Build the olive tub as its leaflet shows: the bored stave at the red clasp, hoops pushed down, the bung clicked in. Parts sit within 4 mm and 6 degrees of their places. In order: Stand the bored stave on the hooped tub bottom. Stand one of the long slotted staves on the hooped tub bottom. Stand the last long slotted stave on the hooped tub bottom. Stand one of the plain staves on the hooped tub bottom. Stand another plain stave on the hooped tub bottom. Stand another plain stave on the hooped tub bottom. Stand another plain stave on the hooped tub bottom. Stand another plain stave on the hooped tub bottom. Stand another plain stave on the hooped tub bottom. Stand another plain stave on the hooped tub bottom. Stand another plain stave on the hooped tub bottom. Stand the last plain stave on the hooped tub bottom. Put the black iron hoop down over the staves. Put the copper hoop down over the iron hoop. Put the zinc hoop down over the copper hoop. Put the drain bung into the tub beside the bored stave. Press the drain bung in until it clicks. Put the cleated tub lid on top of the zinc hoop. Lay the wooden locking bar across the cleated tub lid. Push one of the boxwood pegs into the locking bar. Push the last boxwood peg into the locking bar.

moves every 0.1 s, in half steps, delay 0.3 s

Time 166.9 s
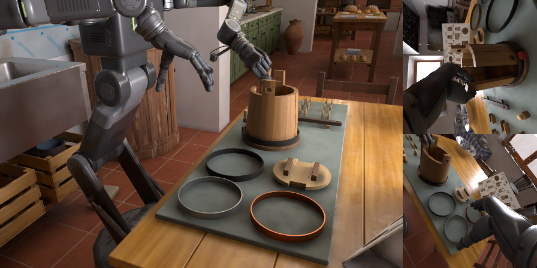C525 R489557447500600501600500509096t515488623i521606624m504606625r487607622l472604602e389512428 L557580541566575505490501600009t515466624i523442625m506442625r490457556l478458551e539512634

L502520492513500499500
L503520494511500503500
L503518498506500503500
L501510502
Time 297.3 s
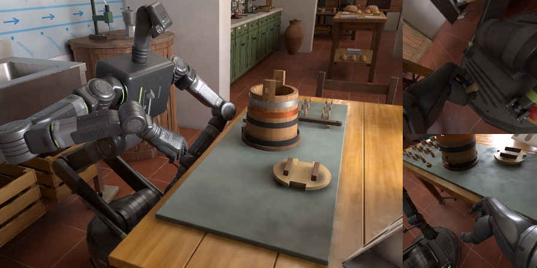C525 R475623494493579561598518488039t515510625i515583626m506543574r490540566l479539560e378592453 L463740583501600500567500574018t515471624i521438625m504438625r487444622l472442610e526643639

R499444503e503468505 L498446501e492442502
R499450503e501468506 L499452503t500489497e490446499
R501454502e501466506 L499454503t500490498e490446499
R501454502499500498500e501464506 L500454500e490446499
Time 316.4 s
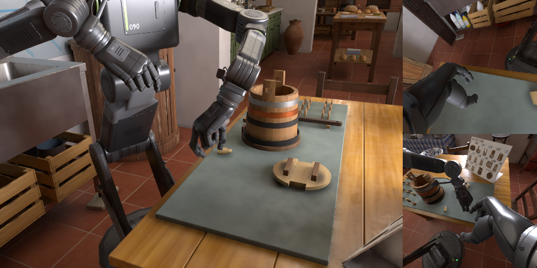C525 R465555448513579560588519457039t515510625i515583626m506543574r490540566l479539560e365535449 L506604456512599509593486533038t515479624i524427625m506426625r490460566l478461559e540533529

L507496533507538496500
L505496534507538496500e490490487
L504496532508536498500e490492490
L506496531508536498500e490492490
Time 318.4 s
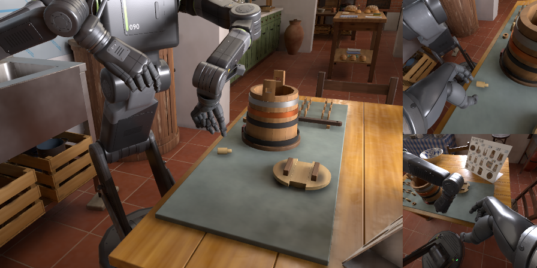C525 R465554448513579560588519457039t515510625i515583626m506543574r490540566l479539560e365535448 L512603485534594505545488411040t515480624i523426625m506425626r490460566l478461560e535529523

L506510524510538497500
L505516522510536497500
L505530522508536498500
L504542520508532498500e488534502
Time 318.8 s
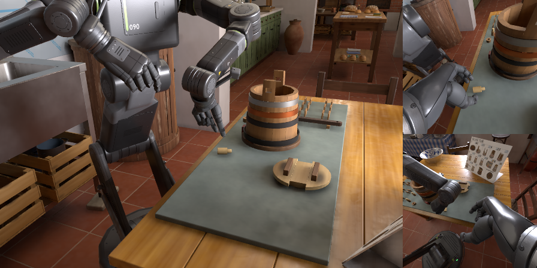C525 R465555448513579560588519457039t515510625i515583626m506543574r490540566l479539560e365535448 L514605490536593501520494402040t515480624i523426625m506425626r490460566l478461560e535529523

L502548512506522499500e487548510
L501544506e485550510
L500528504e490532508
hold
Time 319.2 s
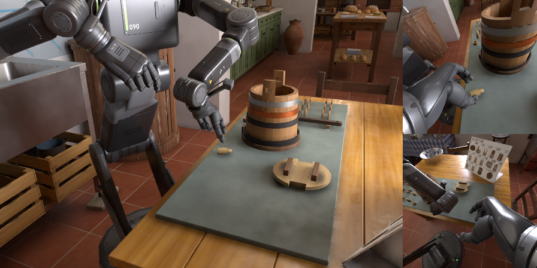C525 R465555448513579560588519457039t515510625i515583626m506543574r490540566l479539560e365535448 L515610493538593498497499400040t515480624i523426625m506425626r490460566l478461560e533533523

hold
hold
L500512500e493518504
L502524499498498501500e489536509
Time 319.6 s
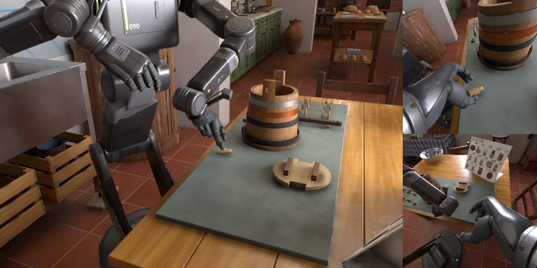C525 R465555448513579560588519457039t515510625i515583626m506543574r490540566l479539560e365535449 L515617494538593498494501400040t515480624i523426625m506425626r490460566l478461560e531539524

L500532500e486540512
L501528502e487534510
L499518503e490522506
Le497510502
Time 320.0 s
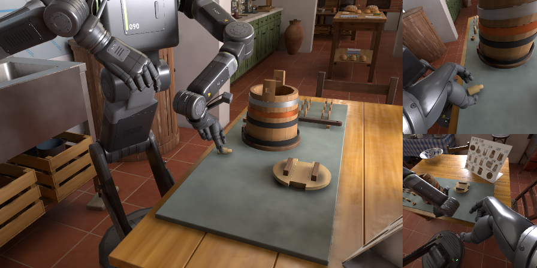C525 R465555448513579560588519457039t515510625i515583626m506543574r490540566l479539560e365535449 L515620493537593498494500400040t515480624i523426625m506425626r490460566l478461560e530543525

hold
hold
Lt500498500i500502500m500502500
Lt500492500i500508500m500508500
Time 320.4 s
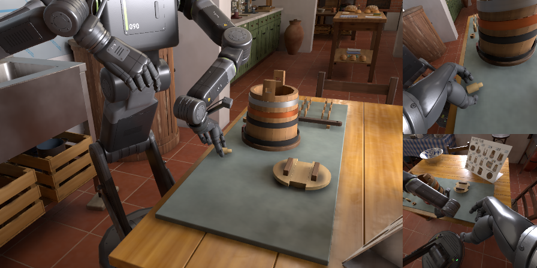C525 R465555449513579560588519457039t515510625i515583626m506543574r490540566l479539560e365535449 L515623493537593498494501400040t515480624i523426625m507426625r490460566l478461560e529548527

Lt500489500i500511500m500511500
Li500510500m499511500
Lt500497500i500501500m499501500r500500499l501500499
Lt501492498i500503499m499503499r500500497l501500498
Lt501487496i499506498m499504498l501500497
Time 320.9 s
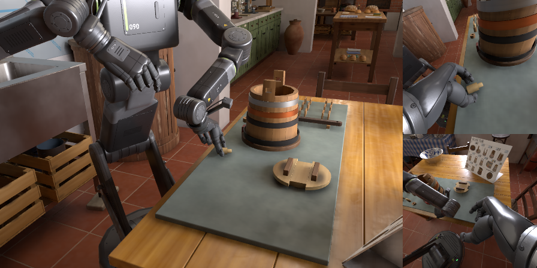C525 R465555448513579560588519457039t515510625i515583626m506543574r490540566l479539560e365535448 L515623493537593498494501400032t515476624i524430625m507428625r490460566l478461560e529548527

Lm500506498r500500497
Li499507498r500500497l501500497
Lr500500497
Lm499506499r500500497l500500498
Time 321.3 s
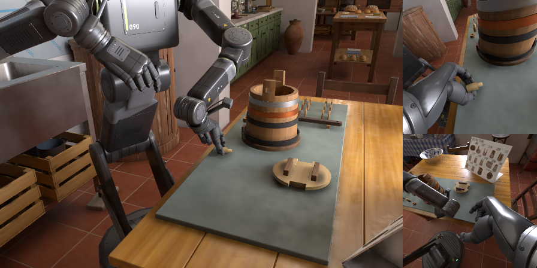C525 R465555448513579560588519457039t515510625i515583626m506543574r490540566l479539560e365535448 L515623493537593498494500400018t515468623i524436625m506434624r490460564l479461558e529548527

Lr500500497l500500498
hold
L500500500r500499497l500499498
hold
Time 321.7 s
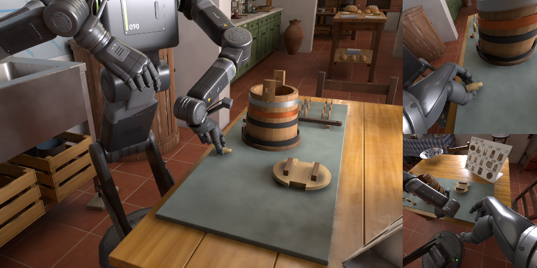C525 R465555448513579560588519457039t515510625i515583626m506543574r490540566l479539560e365535448 L515623493537593498494500400017t515468623i524436625m507435624r490460561l479460555e529548527

hold
Lr499499499l500499498
L501492502
L501484502
L501476502t501492498i499506499m500504499r500499499
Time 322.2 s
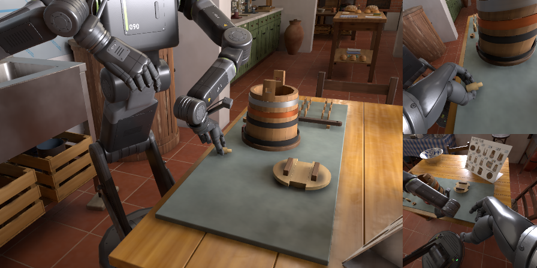C525 R465555448513579560588519457039t515510625i515583626m506543574r490540566l479539560e365535448 L515623493537593498494500400017t515468623i524436625m506435624r490459558l479459552e529548527

L499472503t501494499i499504499m500503499e509478495
L499472503r500498499e509472491
L501474502e507474492
L502484503t501492498i500505499m500504499e504486495
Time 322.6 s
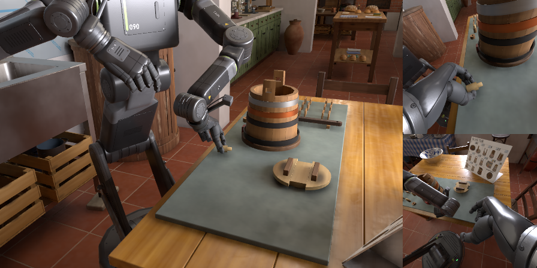C525 R465555448513579560588519457039t515510625i515583626m506543574r490540566l479539560e365535448 L515621493537593498494500400017t515468623i524436625m506436625r490458557l478459551e530546527

L502492503
hold
hold
L502496520500498500500e511490503
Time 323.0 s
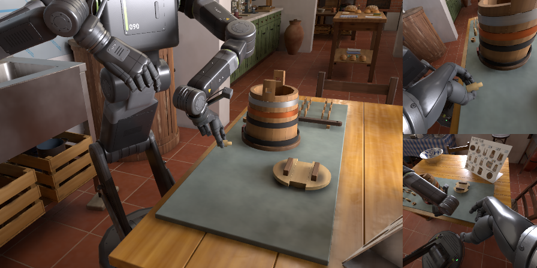C525 R465554448513579560588519457039t515510625i515583626m506543574r490540566l479539560e365535449 L515616493537593498494500400018t515469624i523437625m506436624r490457556l478459551e532542526

L505494538e525480509
L511492560500496500500e540482523
L513492573500496500500e546490534
L515492567500496500500
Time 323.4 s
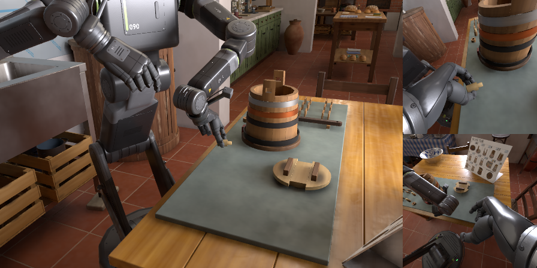C525 R465555448513579560588519457039t515510625i515583626m506543574r490540566l479539560e365535449 L515616494537593498495500400018t515469624i524437625m506436625r490457556l478459551e532541526

R503502505 L510496551500496500500
R511512508497500499500 L509496541
R525526511495498498500 L507496537
R544546517490498499500 L509496536502498499500
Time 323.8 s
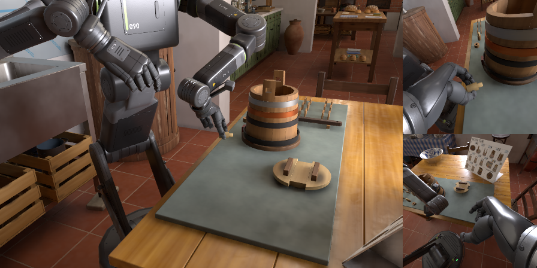C525 R465554448513579560588519457039t515510625i515583626m506543574r490540566l479539560e365535449 L517615505538593498497500400018t515469624i524437625m506436625r490457556l478459551e542538532

R557562521486498499500 L511496540500496500500e518486513
R566572525483498498500 L514494554500496500500e528472517
R569574526483498498500 L520492569500496500500e535476531
R570574527483498498500 L530492579500494500500e544482551
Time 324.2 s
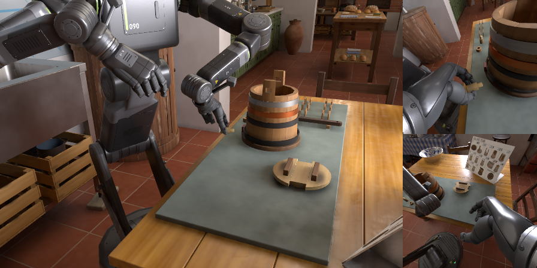C525 R469559450513580558589517457039t515510625i515583626m506543574r490540566l479539560e368538448 L519614514538593499498500400018t515469624i524437625m506436625r490457556l478459551e546538537

R572570526482498496500 L539492574500494500500
R576568529482498496500 L541494541
R577566528485498497500 L535496506502498499500
R576568526485498497500 L523498492
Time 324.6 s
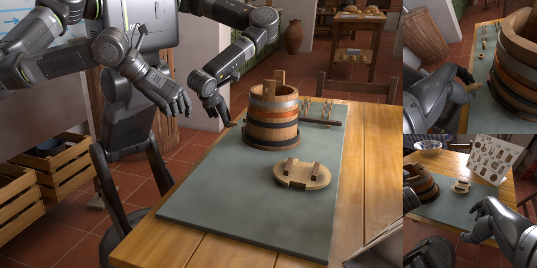C525 R484576454512587548590511457039t515510625i515583626m506543574r490540566l479539560e379548448 L523613528538592500502500400018t515469624i524437625m506436625r490457556l478459551e554533544

R567574522483498498500
R546584518485498497500
R522586511489498497500
R505574504
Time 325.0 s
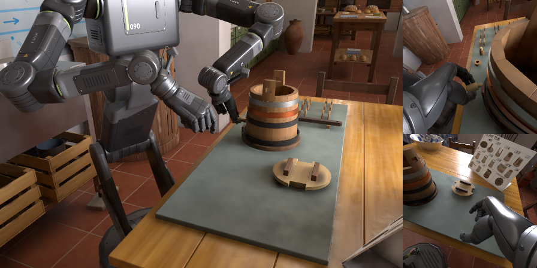C525 R498589459513591540591505458039t515510625i515583626m506543574r490540566l479539560e393557450 L530612532538592501504500400018t515469624i524437625m506436625r490457556l478459551e558531549

R498554501497502499500
R497528499
R498510501
hold
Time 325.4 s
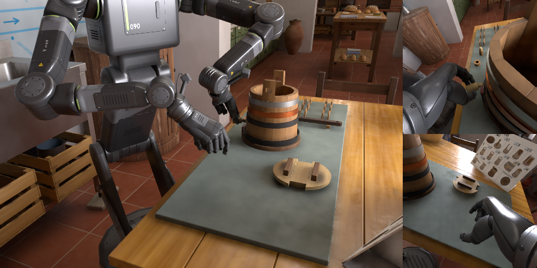C525 R507608462514594532592500460039t515510625i515583626m506543574r490540566l479539560e399564455 L530613532538592501504500400018t515469624i524437625m506436625r490457556l478459551e558531549

L498498501
hold
hold
L498498501
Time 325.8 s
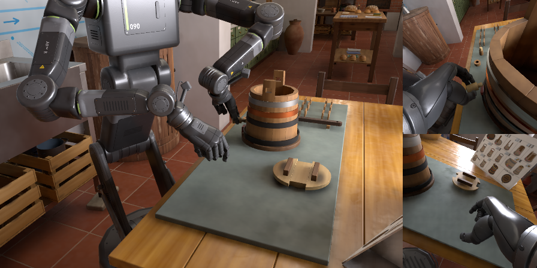C525 R507612462514594531591500459039t515510625i515583626m506543574r490540566l479539560e399566456 L530613532538592501504500400018t515469624i524437625m506436625r490457556l478459551e558531549

R497496504 L497498499
hold
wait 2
L503500501
L508500498
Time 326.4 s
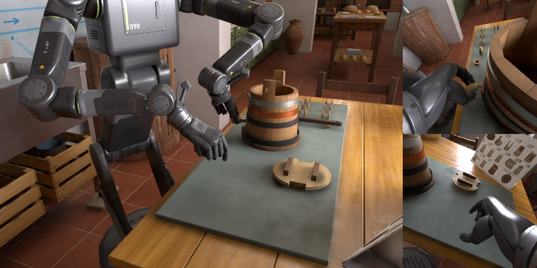C525 R507612462514594531591500459039t515510625i515583626m506543574r490540566l479539560e398566456 L530612531538592501504500400018t515469624i524437625m506436625r490457556l478459551e557531549

L510498497
L509498495
L504498491
L501498490498502501500
L501498497498514501500
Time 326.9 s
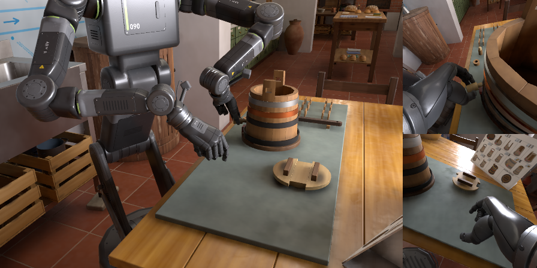C525 R506612462514594531591500459039t515510625i515583626m506543574r490540566l479539560e398566456 L531613531538592502504500400018t515469624i524437625m506436625r490457556l478459551e558531549

L502498508499530498500
L504498516499540498500t499491498m500505498
L504498516500540500500
L504498511500526500500
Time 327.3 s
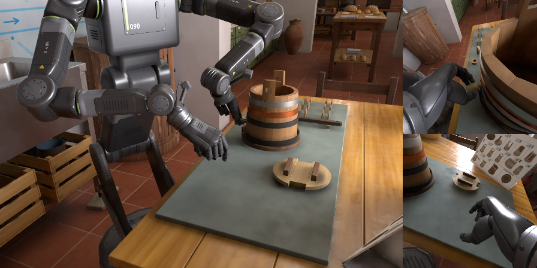C525 R506612462514594531591500459039t515510625i515583626m506543574r490540566l479539560e398566456 L532613529538593500500500400018t516469624i524437625m506436625r490457556l478459551e558531549

hold
hold
hold
L500500504500510500500t502492498
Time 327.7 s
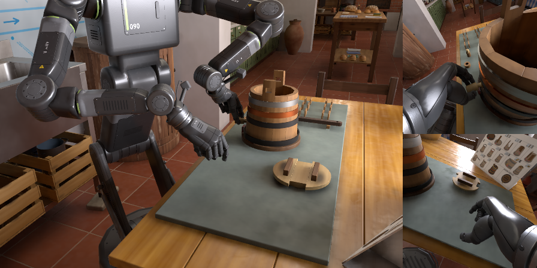C525 R506612462514594531591500459039t515510625i515583626m506543574r490540566l479539560e398566456 L533613532537592490475500403017t514469624i524437625m506436625r490457556l478459551e558529549

L503500510500522500500
L505498509500522500500
L506498506500514500500
hold
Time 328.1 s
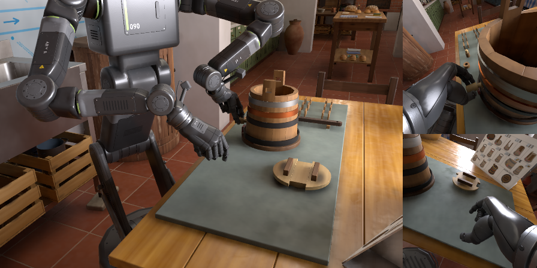C525 R506612462514594531591500459039t515510625i515583626m506543574r490540566l479539560e398565456 L533612532537592490474500403017t514469624i524437625m506436624r490457556l478459551e558529549

L504500500t502490497
Lt503488497i499505499m500505498
L503498501499500498500t503487496i499506498m500506497
L503498501
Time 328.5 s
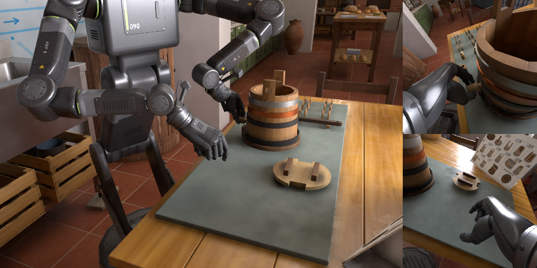C525 R506612462514594531591500459039t515510625i515583626m506543574r490540566l479539560e398565456 L534613533535592485461500408017t514469624i524438625m506437624r490457556l478459551e558528549

hold
R502496503
R510482513503498501500
R521466525505498502500
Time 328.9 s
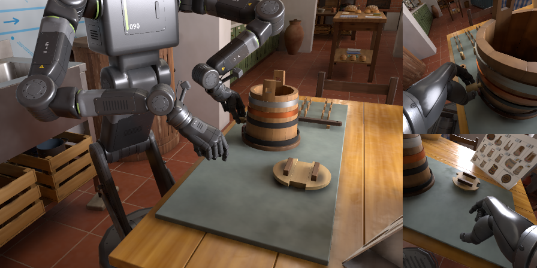C525 R506612462514594531591500459039t515510625i515583626m506543574r490540566l479539560e398566456 L534612533536592485461500408017t514469624i524438625m507437624r490457556l478459551e558528549

R537446537507498501500
R551432547510496501500e558496497
R560422551513496502500e572492499
R564420554514496504500e582486500
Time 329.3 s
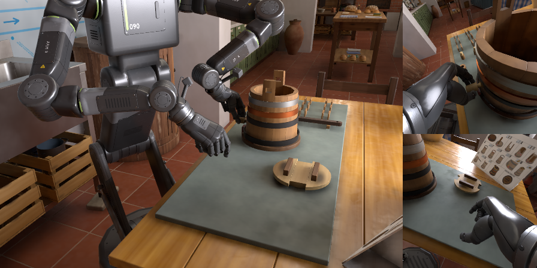C525 R508609464514594533592501460039t515510625i515583626m506543574r490540566l479539560e401565456 L534612533536592485461500408017t514469624i524438625m507437624r490457556l478459551e558528549

R565418555513496502500
R565420555513496502500 Lt505487496m499506498
R565422555513496502500
R565422555513496502500
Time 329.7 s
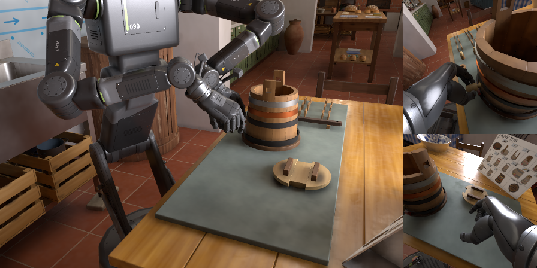C525 R520594475511590541592506462039t515510625i515583626m506543574r490540566l479539560e415563455 L534612533536592485461500408017t514469624i524438625m507437624r490457556l478459551e558528549

R566426557513496502500
R567426559513496502500e588466527
R569436562514496504500
R569450562514496504500
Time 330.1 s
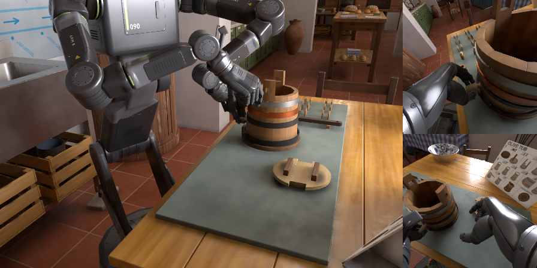C525 R533578486508587549593511466039t515510625i515583626m506543574r490540566l479539560e432557457 L534613533536592485461500408017t514469624i524438625m506437624r490457556l478459551e558528549

R557484553512496500500e556468526
R540518539509498500500e531474510
R519536517e508486498
R505538504e498500497
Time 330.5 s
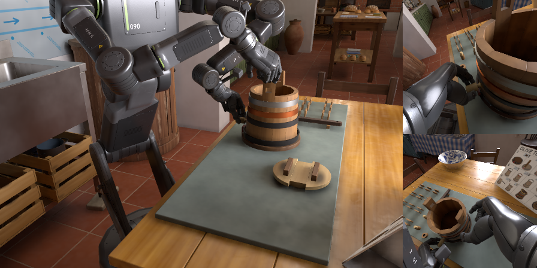C525 R546566498504582557594516470039t515510625i515583626m506543574r490540566l479539560e450550463 L534613533535592485461500408017t514469624i524438625m506437624r490457556l478459551e558528549

R496536497e494512501
R496534500500500500500
R497520499
hold
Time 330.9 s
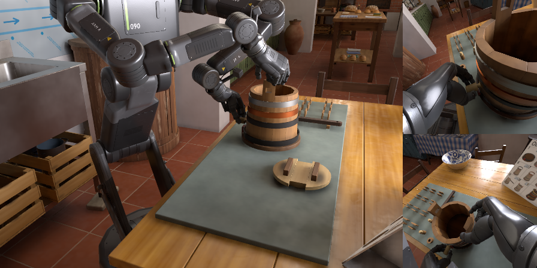C525 R554570505503579561594518472039t515510625i515583626m506543574r490540566l479539560e454546465 L534613533535592484461499408017t514469624i524438625m506437624r490457556l478459551e558528549

hold
hold
R497498499t500507500i500496500
R496498497t500513500i500491500
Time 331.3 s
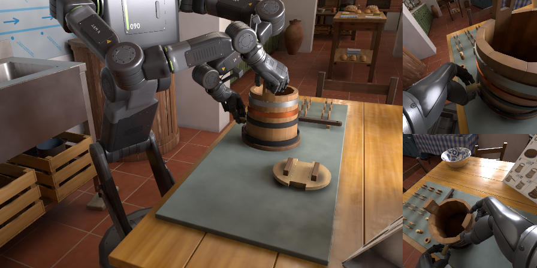C525 R553575504503579561594518472039t515510625i515583626m506543574r490540566l479539560e453548465 L534613533535592484461499408017t514469624i524438625m506437624r490457556l478459551e558528549

Rt500513500i500490500
Rt500511500i500488500
Rt500499499i500496499
Rt501506498i501492498m500500499r500500499l500501499
Rt502518495i503483494m500500497r500500497l501500498
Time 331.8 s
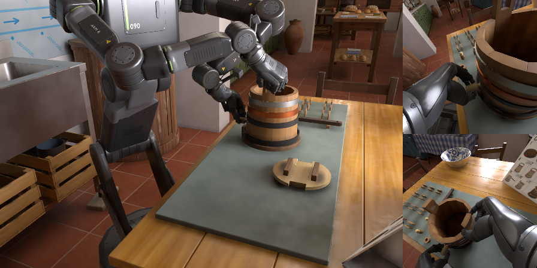C525 R553575504503579561594518472024t515520625i515575626m506543574r490540566l479539560e453548465 L534613533535592484461499408017t515469624i524438625m506437624r490457556l478459551e558528549

Rt503530491i504473491l501500497
Rt502530491m500500497r500500497l501500497
Rt502531491i503473491m500500497r500500497
R497500499m500500497l500500498
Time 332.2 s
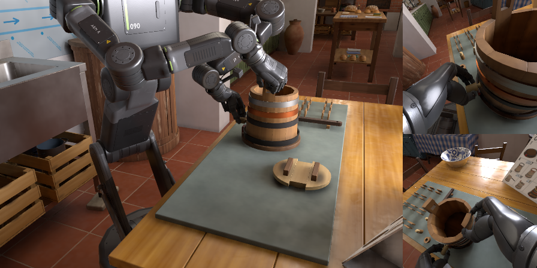C525 R553575504503579561594518472020t515521624i516569625m506543572r490540564l479539558e453548465 L534613533535592484461499408017t515469624i524438625m506437624r490457556l478459551e558528549

R497502499m500500497r499500497l500500498
R497506499m500500497l500500498
R497508499m500500497r500500497l500501498
hold
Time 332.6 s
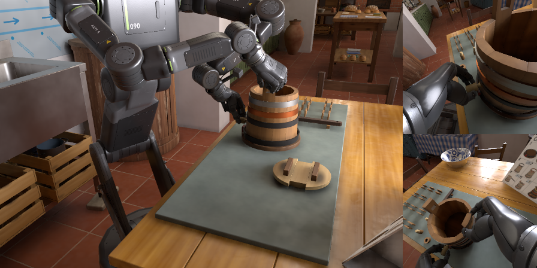C525 R553575504503579561594518472019t515522624i515569625m506543569r491540561l479539555e453548465 L534613533535592484461499408017t515469624i524438625m506437624r490457556l478459551e558528549

Rm500500497r500501498l500501498
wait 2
Rm500501499r500501499l500501499 Lt506482494i498508498m500507497
L502498499t506481494m500508497
L503498498t506480494
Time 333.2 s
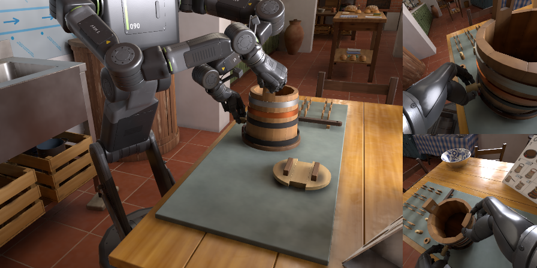C525 R553575504504579561594517472019t516522624i515568625m506543564r490540558l479540552e452549465 L534613533536592484461499408017t515469624i524438625m506437624r490457556l478459551e558528549

Rt501531490m500501500r499502499
L506500499
L508500498
hold
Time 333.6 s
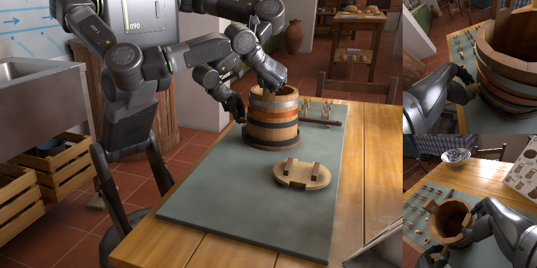C525 R553575504504579561594517472019t516522624i515568625m506544563r490541557l478541551e452549465 L534612532535592484461499408016t515469624i523438625m506437624r490457556l478459551e558528549

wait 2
Lt503490498i500504499m500504499
Lt499500500i500501500m500501500
Lt500501500i500499500m500499500
Lt500501500i500498500m500498500
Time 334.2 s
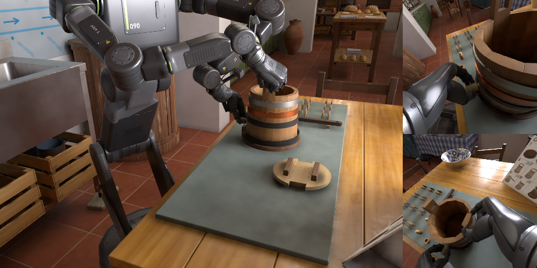C525 R553575504504579561594517472020t516522624i515568625m506545563r490543556l478541551e452549465 L535613532535592484461499408016t515469624i523438625m506437624r490457556l478459551e559527549

Lt501501500i500497500m500497500
Lt501502500i500497500m500497500
Lt501505500i500495500m500496500r500502503l500500502
Lr500501503l500501503
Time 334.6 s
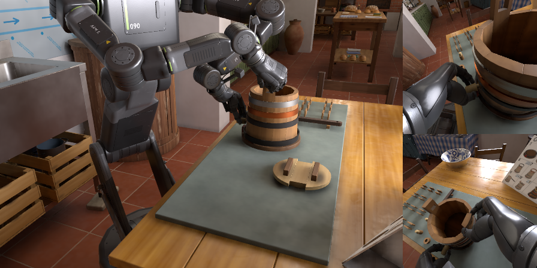C525 R553575504504579561594517472020t516522624i515568625m506545563r490543556l478541551e452549465 L535613532536592484461499408020t514471625i523437625m506436625r490457556l478459551e559527549

Li501497500r500502507l501502506
Lt500501500r500500504l500501504
Lm500500501r500501503
Lr500500502l500500502
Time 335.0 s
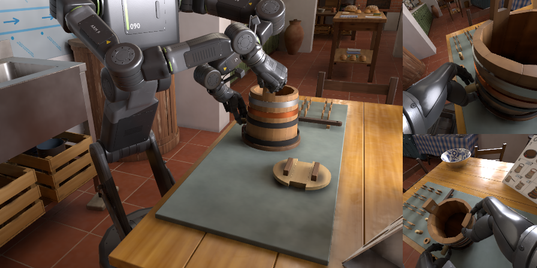C525 R553575504504579561594517472020t516522624i515568625m506545563r490543556l478541551e452549465 L535613532536592484461499408029t515475625i523432625m506431625r490458558l478459552e559527549

hold
Lr500500502
L489498504505500509500r500500502l501500502
L474498510510502522500
L464498513513502532500r500501501
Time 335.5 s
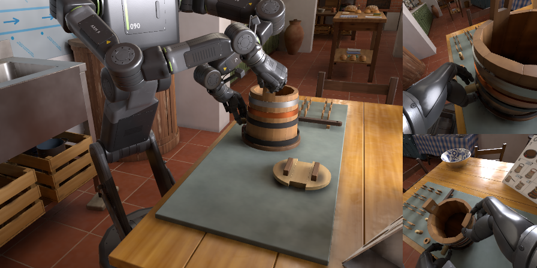C525 R553575504504579561594517472020t516522624i515568625m506545563r490543556l478541551e452549465 L535613532536592485461499408031t515476625i524431625m506431626r490459564l478460558e559527549

L462500510513504532500r500501501
Rt500531490 L468500495510502522500
L474500478506502510500
L486498471502500503500
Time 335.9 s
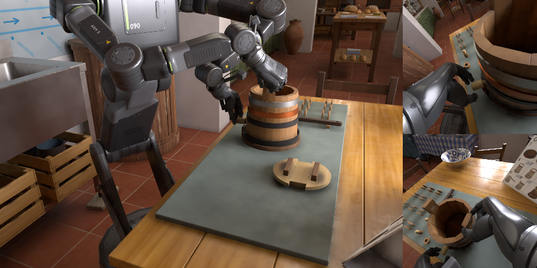C525 R553575504504579561594517472020t516522624i515568625m506545563r490543556l478541551e452549465 L530613534520597491461499408031t515476625i524431625m506431626r490459565l479460559e560527551

L500498479
L510498490
L514498492
L517498493
